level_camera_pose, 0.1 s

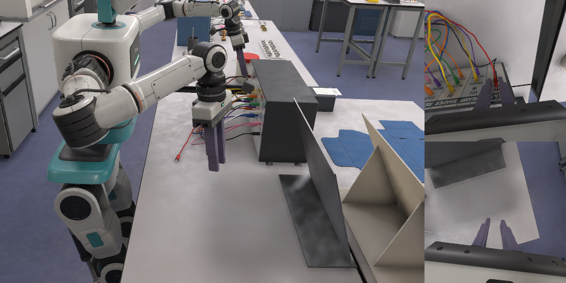R 40 521 838, 13 99 -6, -39 0 -92, 30. L 162 549 1583, 31 95 1, -4 0 100, 21. Base. Camera 1593, 3 48 87, 100 -5 0
R510630460513599494461500408030 L541637646531595501496500600021 B500500500

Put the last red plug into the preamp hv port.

L534632642527596504486500599021
